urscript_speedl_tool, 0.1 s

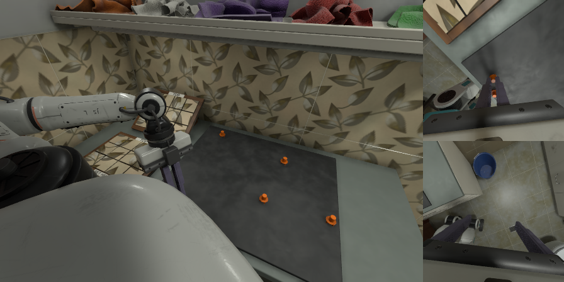R 477 257 -170, 0 100 0, 56 0 -83, 128. L -92 440 324, 15 97 -19, 78 0 63, 12. Base. Head 56 38. Camera 476, 0 62 79, 100 0 0

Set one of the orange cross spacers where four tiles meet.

speedl(in_tool([0.000, 0.000, 0.000, 0.00, 0.00, 0.00]), a=5) # right
rq_move(0) # right
speedl(in_tool([-0.009, 0.000, -0.034, 0.00, 0.00, 0.00]), a=5) # left
rq_move(240) # left
set_base([0.000, 0.000, 0.00])
set_head([0.00, 0.00])
